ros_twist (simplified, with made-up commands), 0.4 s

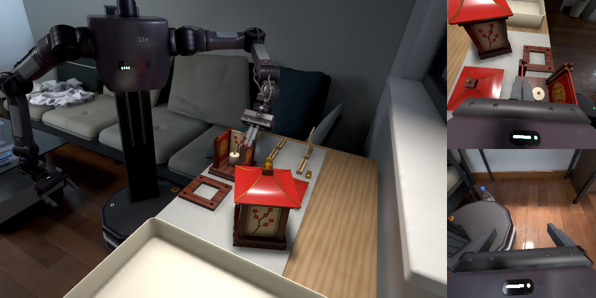R 102 -364 523, 58 58 -57, 71 -71 0, 110. L 555 281 900, 44 -60 -67, -80 -60 0, 2. Base. Camera 1232 -169 1338, -77 40 -50, 44 90 5

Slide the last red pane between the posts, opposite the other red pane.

right_twist: {linear: {x: 0.000, y: 0.000, z: 0.000}, angular: {x: 0.00, y: 0.00, z: 0.00}}
right_gripper: {position: 0.110}
left_twist: {linear: {x: 0.000, y: -0.001, z: 0.000}, angular: {x: 0.00, y: 0.00, z: 0.00}}
left_gripper: {position: 0.016}
cmd_vel: {linear: {x: 0.000, y: 0.000}, angular: {z: 0.000}}
